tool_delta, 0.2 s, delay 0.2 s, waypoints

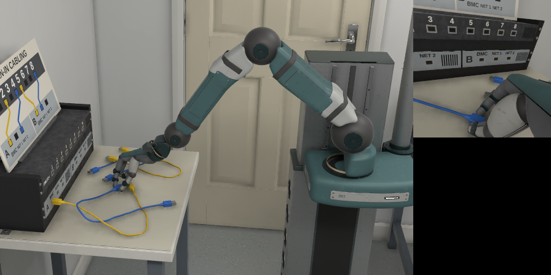R -243 934 1579, -40 83 -39, -70 0 71, 5, tips 15 33 125, 15 62 126, 6 43 74. Base. Camera 949, 1 44 90, 100 -1 0

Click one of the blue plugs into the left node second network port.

R500501500500500500495t500509497i501492497m500500498 B500500500
